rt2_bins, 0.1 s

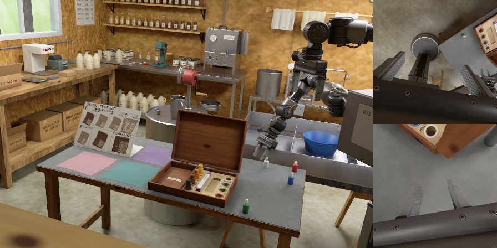R 208 -615 141, 49 5 -87, 13 -99 2, 49. L 452 -69 653, 0 0 -100, 0 -100 0, 110. Base. Camera 1311 874 924, -38 -87 -32, -92 38 6

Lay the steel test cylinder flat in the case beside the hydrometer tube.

0 119 117 128 128 121 122 135 128 128 128 128 128 128 0 128 128 128
